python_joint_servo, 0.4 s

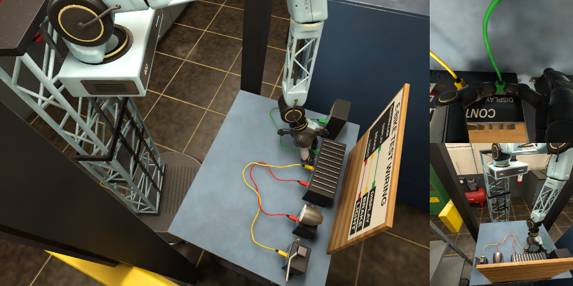R joints -10 77 -11 103 5 -26 -64, 738 -43 49, 47 -15 -87, 35 94 3, 11, tips 0 -21 156, 30 95 176, 0 14 159, -30 94 176. Torso joints 883. Base. Camera 409 -577 1038, -7 50 -86, 100 4 -5
arm.servo_j([-0.175, 1.349, -0.197, 1.789, 0.084, -0.462, -1.114])
arm.gripper.move(0.011)
arm.move_thumb(0.000, -0.021, 0.156)
arm.move_index(0.030, 0.095, 0.176)
arm.move_middle(0.000, 0.014, 0.159)
arm.move_ring(-0.030, 0.094, 0.176)
torso.move(0.883)
base.move(0.000, 0.000, 0.000)

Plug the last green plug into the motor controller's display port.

arm.servo_j([-0.178, 1.348, -0.197, 1.800, 0.084, -0.475, -1.112])
arm.gripper.move(0.000)
arm.move_thumb(0.000, -0.005, 0.148)
arm.move_middle(0.000, -0.013, 0.141)
arm.move_ring(-0.030, 0.093, 0.176)
base.move(0.000, 0.000, -0.001)
